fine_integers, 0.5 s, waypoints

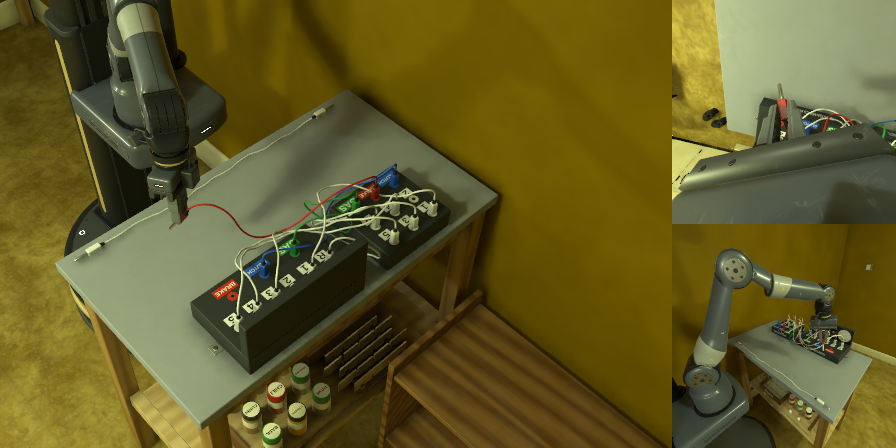R 531 -220 982, 12 -9 -99, -50 86 -14, 13. Base. Camera 1470 -730 2144, -47 46 -75, 68 73 2
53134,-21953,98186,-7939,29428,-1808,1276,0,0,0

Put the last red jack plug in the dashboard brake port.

64273,-21699,96630,-3800,25229,858,0,-12,-16,-1
